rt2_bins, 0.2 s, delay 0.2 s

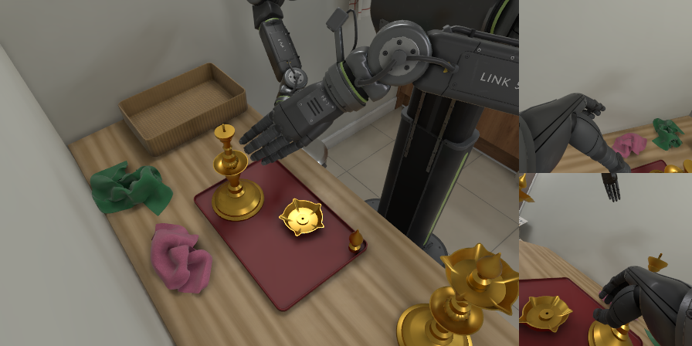R 402 -128 986, 37 46 -81, 81 27 52, 17, tips 13 25 105, 17 54 106, 3 53 106, -10 54 102, -23 56 92. L 573 81 1320, 6 -64 -77, -100 -9 0, 81, tips 13 10 103, 18 -89 104, 3 -90 105, -11 -90 102, -24 -88 86. Base. Camera 815 431 1696, -34 -57 -75, -80 59 -8

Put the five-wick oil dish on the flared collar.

0 120 149 105 121 110 146 203 128 128 128 128 128 128 128 128 128 128 128 128 128 128 128 128 128 128 128 128 128 0 128 128 128 128 128 128 128 128 128 128 128 128 128 128 128 128 128 128
